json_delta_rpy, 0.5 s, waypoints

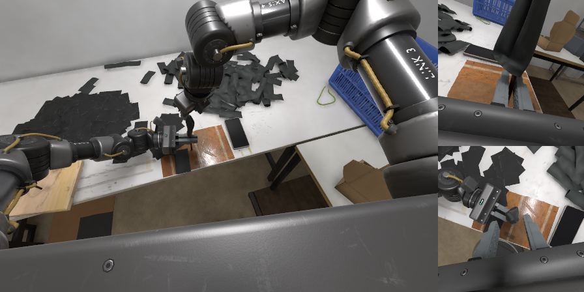R 516 40 227, 29 26 -92, 65 -76 0, 40. L 513 43 70, 0 -99 -14, -99 -1 11, 9. Base. Camera 118 -8 663, 51 -6 -86, -12 -99 0

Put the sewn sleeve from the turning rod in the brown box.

{"right": {"position": {"x": 2.3, "y": 4.1, "z": -19.2}}, "left": {"position": {"x": -0.4, "y": 0.8, "z": 0.0}, "rotation": {"roll": 0.0, "pitch": 0.0, "yaw": 0.5}, "grip": 0.36}}
